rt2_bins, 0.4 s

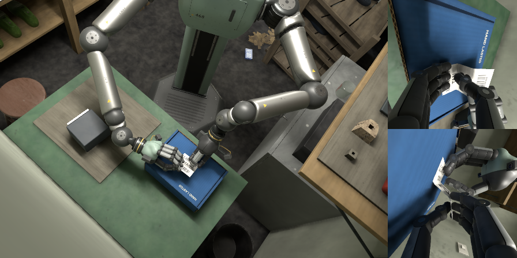R 677 17 134, 19 98 -9, -48 17 86, 0, tips 0 -9 145, 23 4 145, 0 4 145, -23 0 145. L 641 76 104, 48 -24 -85, 75 -39 53, 5, tips 0 12 145, 23 -11 147, 0 -11 147, -23 -11 147. Base. Camera 1019 -38 1197, -43 7 -90, -21 96 17

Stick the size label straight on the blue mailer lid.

0 125 126 128 128 128 118 254 128 128 128 128 128 128 128 128 128 128 128 128 128 128 128 128 128 128 227 128 128 128 128 128 128 128 128 128 128 128 128 128 128 128
